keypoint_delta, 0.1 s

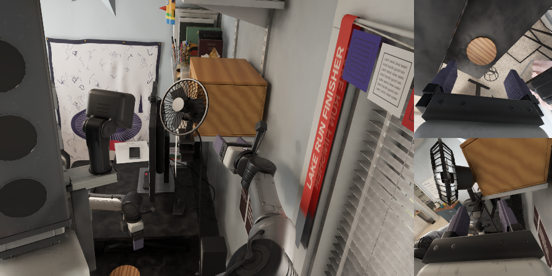R 91 437 883, -37 -3 93, 90 21 37, 59. L -240 1006 1101, 0 100 0, 52 0 -85, 94. Base. Camera 1995, 3 43 90, 100 -6 0

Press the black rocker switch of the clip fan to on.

R501500490470495489534509513 L500500500500500500500500500 B500500500
